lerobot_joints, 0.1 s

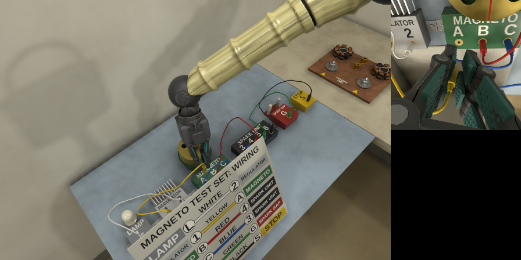R joints 114 36 44 102 -49 -64 -113, 671 -164 923, -35 16 -92, -44 -90 1, 11. Torso joints 690. Camera 371 102 1626, 45 -38 -81, -71 -70 -7
{"j1.pos": 114.3, "j2.pos": 35.7, "j3.pos": 43.5, "j4.pos": 101.8, "j5.pos": -49.5, "j6.pos": -63.6, "j7.pos": -113.3, "grip.pos": 10, "t1.pos": 690.3}

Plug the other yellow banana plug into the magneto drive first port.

{"j1.pos": 112.5, "j2.pos": 34.8, "j3.pos": 43.1, "j4.pos": 100.4, "j5.pos": -50.0, "j6.pos": -62.2, "j7.pos": -114.0, "grip.pos": 0, "t1.pos": 690.2}
